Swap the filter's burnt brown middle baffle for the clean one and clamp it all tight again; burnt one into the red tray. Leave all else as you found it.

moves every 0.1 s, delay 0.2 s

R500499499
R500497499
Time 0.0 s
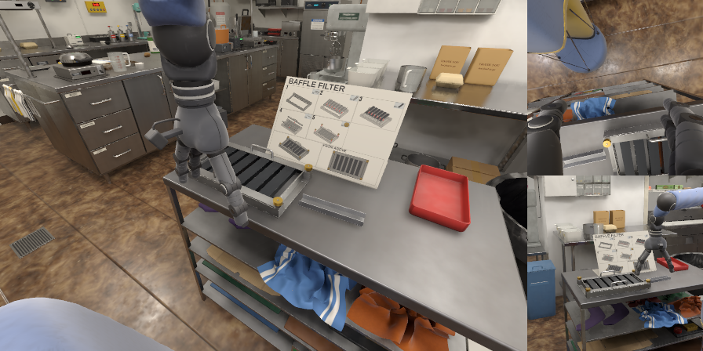C535 R474571344500600501431499573152t500408677i515590678m485590678e576481307 E547535

R499493499e501494500
R499486499e501488500
R499480499e501482500
R500476499e501479499
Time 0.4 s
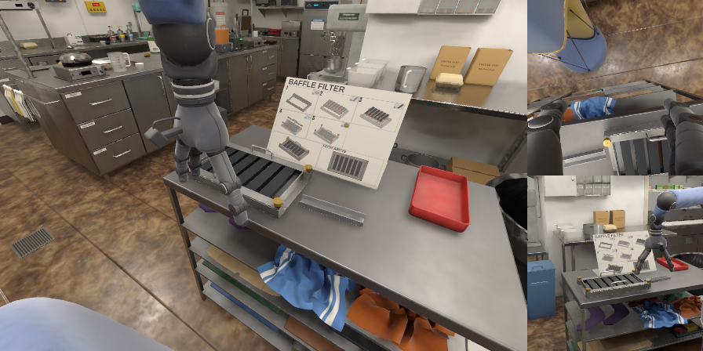C535 R474570344500600501431499573152t500408677i515590678m485590678e576480307 E547535

R500472499e501477498
R500476499e501479499
R499480499e501481500
R499481499e502482501
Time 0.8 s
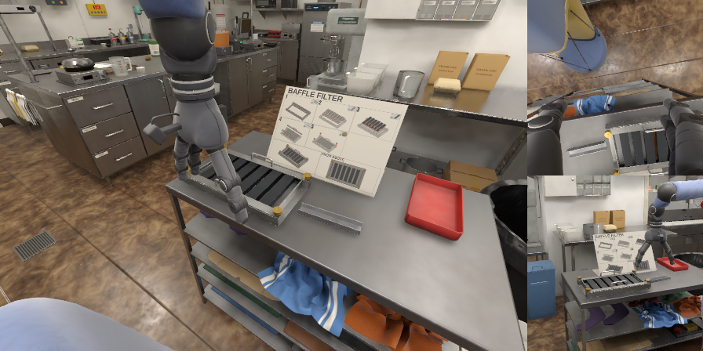C535 R474568344500600501431499573152t500408677i515590678m485590678e576479307 E547535

R500479499e502481501
R500478498e502479500
R500477498e501479500
R499477499e501479500
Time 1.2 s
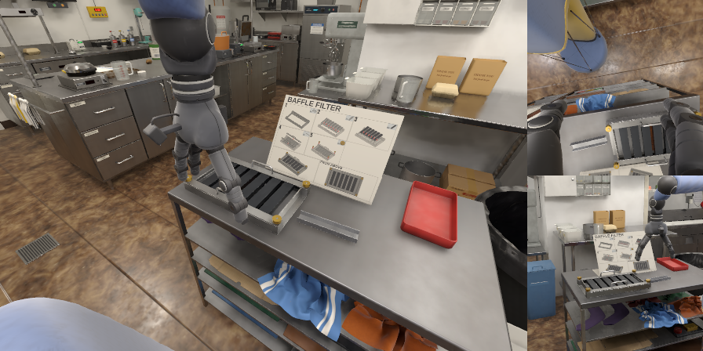C535 R474569344500600501431499573152t500408677i515590678m485590678e576480307 E547535

R499479499e501480501
R499478499e501479501
R500478499e502479500
R500477499e502479500
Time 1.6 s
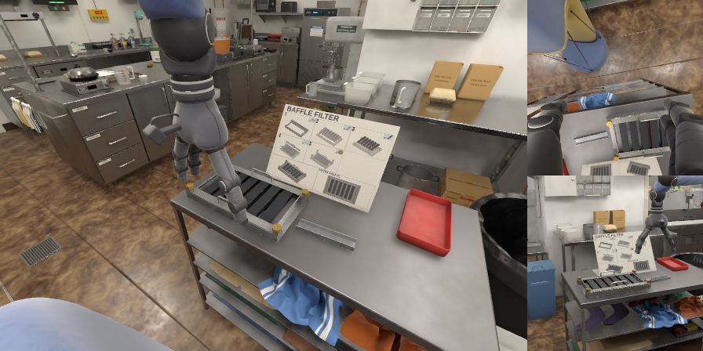C535 R474569343500600501431499573152t500408677i515590678m485590678e576480307 E547535

R500477499e502479500
R499478499e501479500
R499481499e502481501
R499486498e502486502
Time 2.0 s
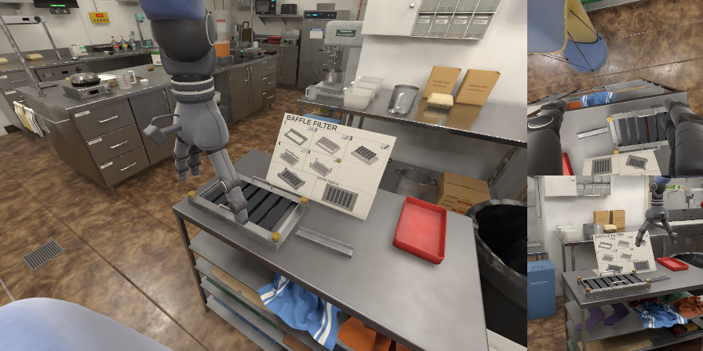C535 R474569344500600501431499573152t500408677i515590678m485590678e576481307 E547535

Re502493502
R500498499
hold
hold
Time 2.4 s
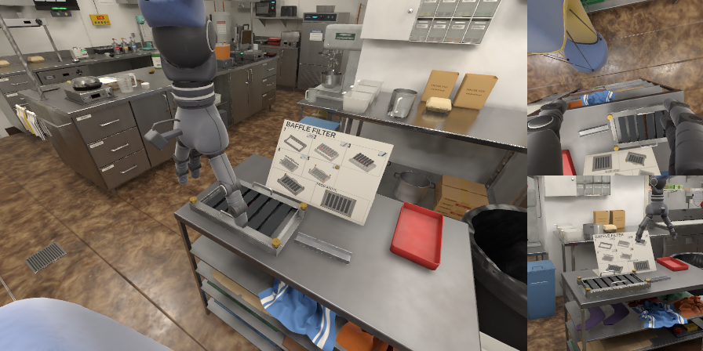C535 R474571343500600501431499573152t500408677i515590678m485590678e576481308 E547535

hold
hold
B500500505
B500500515
B500500527
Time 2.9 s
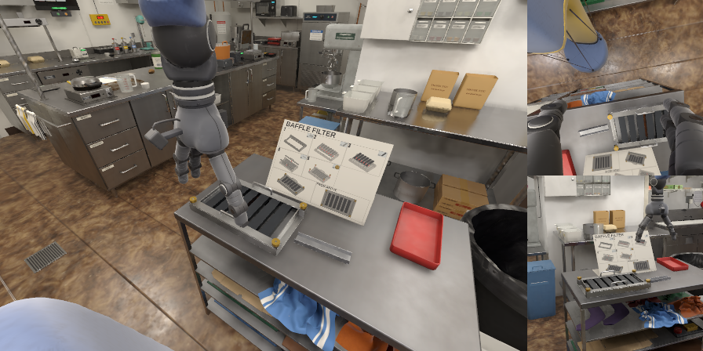C535 R474571344500600501431499573152t500408677i515590678m485590678e576481307 E547535

B500500539
B500500550
B500500560
B500500569
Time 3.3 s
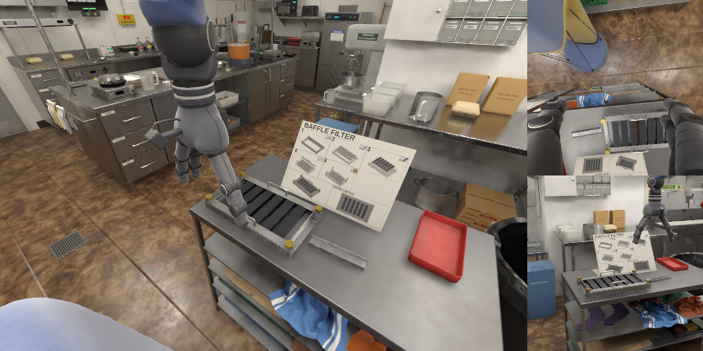C535 R474571344500600501431499573152t500408677i515590678m485590678e576481307 E547535

B500500574
B500500579
B500500580
B500500581
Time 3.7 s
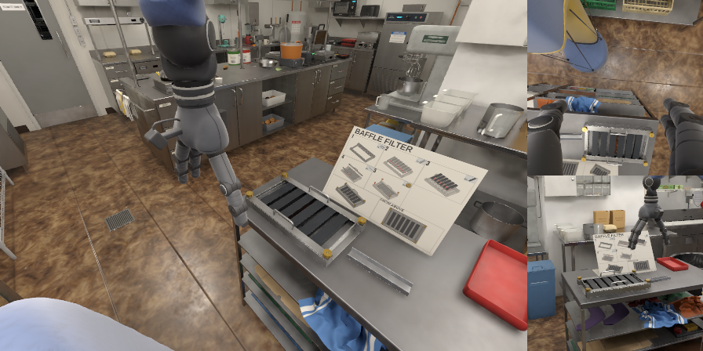C535 R474571344500600501431499573152t500408677i515590678m485590678e578481305 E547535

B500500578
B500500573
B500500567
B500500559
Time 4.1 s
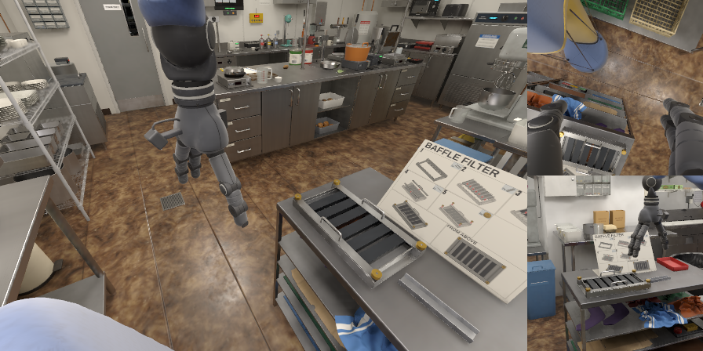C535 R474571343500600500431500573152t500408677i515590678m485590678e576480307 E547535

B500500548
B500500537
B500500525
B500500512
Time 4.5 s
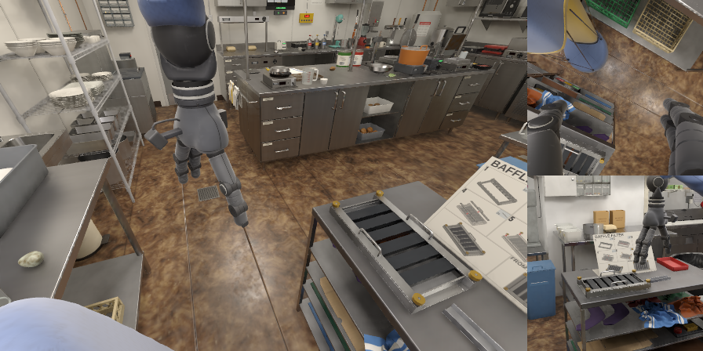C535 R474571344500600501431500573152t500408677i515590678m485590678e576480307 E547535

hold
hold
B500500500
E487500
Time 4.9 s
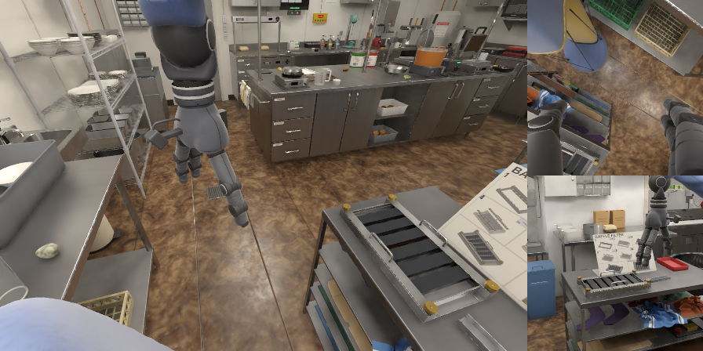C535 R474571344500600501431499573152t500408677i515590678m485590678e576481307 E547535

E461500
E426500
E393500
E369500
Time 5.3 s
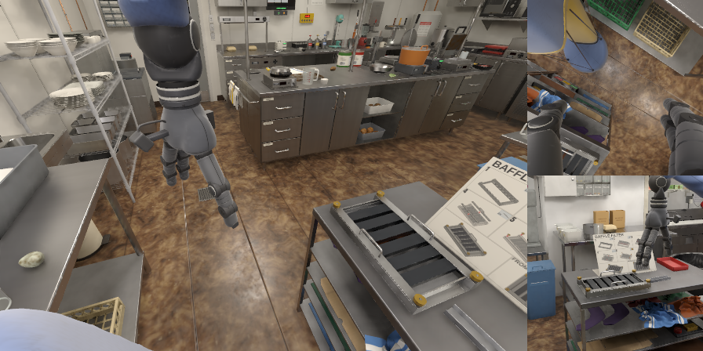C535 R461571340500600501423499564152t500408677i515590678m485590678e567481316 E539535

E359500
E365500
E386500
E418500
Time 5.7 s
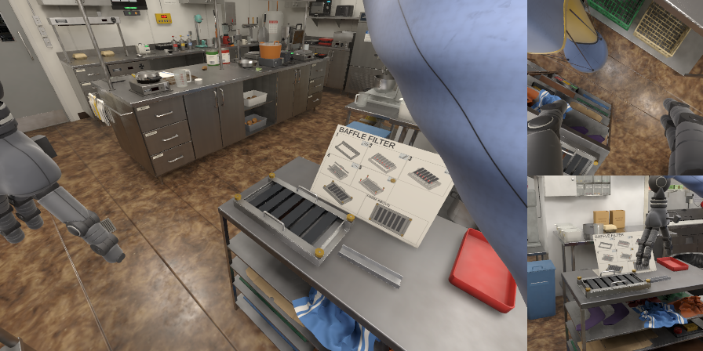C535 R411571303499600500401499513152t500408677i515590678m485590678e513481339 E508535

hold
hold
hold
hold
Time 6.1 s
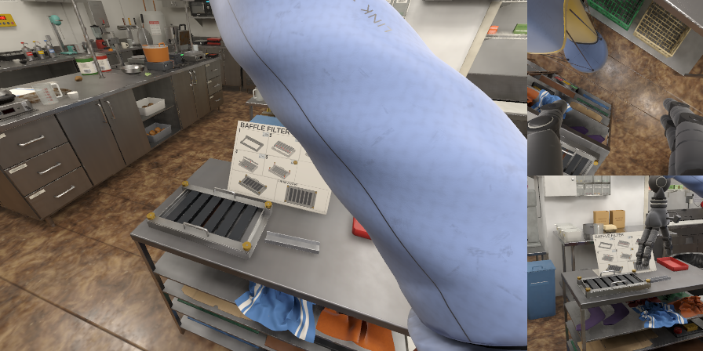C535 R395571276499600500401499485152t500408677i515590678m485590678e483481339 E492535

hold
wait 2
R501503506500496500500t500507500i500493500m500493500e507492499
R501507515500492500500t500512500i500488500m500488500e515482496
R502512527500486500500t500511500i500489500m500489500e524471493
